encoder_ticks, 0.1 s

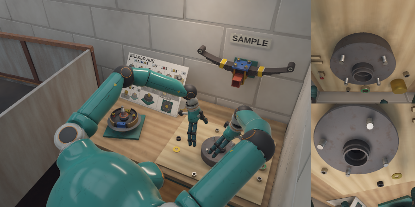R joints 114 38 -120 68 -38 53 37, 574 -69 117, 5 28 -96, -99 11 -2, 126, tips 0 -87 138, 12 86 139, -12 85 140. L joints 113 40 -115 74 -47 51 52, 562 62 115, 8 -26 -96, 97 24 2, 126, tips 0 86 139, 12 -85 140, -12 -86 139. Torso joints 486. Base. Camera -226 -452 1010, 55 57 -61, 69 -72 -4
3346,2475,688,2822,1616,2652,2465,126,0,-87,138,12,86,139,-12,85,140,3339,2499,737,2891,1509,2629,2642,126,0,86,139,12,-85,140,-12,-86,139,486,0,0,2048

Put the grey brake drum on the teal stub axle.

3337,2487,663,2818,1636,2640,2439,126,0,-86,138,12,86,139,-12,86,140,3321,2456,745,2844,1512,2632,2636,126,0,86,139,12,-86,139,-12,-86,139,486,0,0,2048
